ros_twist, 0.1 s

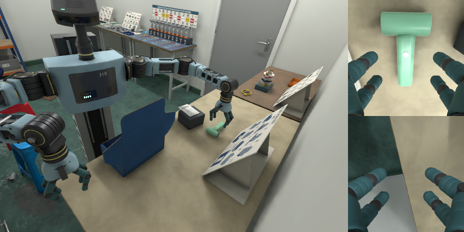R 494 -223 946, 10 0 -99, 0 100 0, 49, tips 19 -33 131, 19 32 131, -19 33 131, -19 -32 131. L 459 538 871, 0 0 -100, -99 -15 0, 71, tips 19 43 131, 19 -44 131, -19 -42 131, -19 44 131. Base. Camera 910 -198 1460, -62 53 -58, 61 79 7

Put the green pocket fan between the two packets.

right_twist: {linear: {x: 0.000, y: 0.000, z: 0.000}, angular: {x: 0.00, y: 0.00, z: 0.00}}
right_gripper: {position: 0.049}
right_thumb: {thumb_x: 0.000, thumb_y: 0.000, thumb_z: 0.000}
right_index: {index_x: 0.000, index_y: 0.000, index_z: 0.000}
right_middle: {middle_x: 0.000, middle_y: 0.000, middle_z: 0.000}
right_ring: {ring_x: 0.000, ring_y: 0.000, ring_z: 0.000}
left_twist: {linear: {x: 0.007, y: 0.004, z: -0.100}, angular: {x: 0.00, y: 0.00, z: 0.00}}
left_gripper: {position: 0.063}
left_thumb: {thumb_x: 0.000, thumb_y: -0.012, thumb_z: 0.000}
left_index: {index_x: 0.000, index_y: 0.000, index_z: 0.000}
left_middle: {middle_x: 0.000, middle_y: 0.014, middle_z: 0.000}
left_ring: {ring_x: 0.000, ring_y: -0.011, ring_z: 0.000}
cmd_vel: {linear: {x: 0.000, y: 0.000}, angular: {z: 0.00}}
